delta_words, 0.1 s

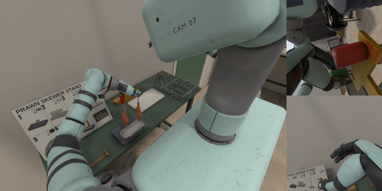R 51 257 710, -81 31 -49, -52 0 85, 49, tips 13 8 105, 20 71 105, 5 70 105. L -35 420 543, 52 60 61, -79 6 61, 16, tips 12 -23 105, 20 -51 106, 6 -52 105. Base. Camera 727, -1 63 78, 100 2 0

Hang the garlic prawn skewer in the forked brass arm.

R right 0 open 1t500500500i500500500m500500500 L left 7 down 1 away 8 tipaway 0 close 15t502485496i498510496m500505498
